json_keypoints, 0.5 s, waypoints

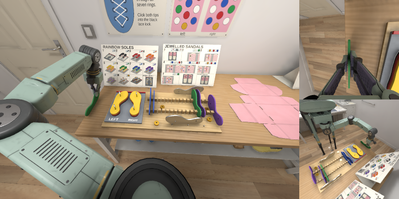R 705 372 77, 0 27 -96, 0 -96 -27, 6. Base. Head 3 45. Camera 237 4 496, 71 4 -71, 5 -100 0
{"arm": {"points": [704.8, 340.7, 192.7, 704.8, 385.0, 80.4, 704.7, 359.9, 73.5]}, "base": [0.0, 0.0, 0.000], "head": [0.051, 0.785]}

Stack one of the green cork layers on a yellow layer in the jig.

{"arm": {"points": [704.2, 340.1, 188.1, 704.6, 398.8, 79.8, 704.2, 344.8, 65.0]}, "base": [-0.2, 0.2, 0.000]}
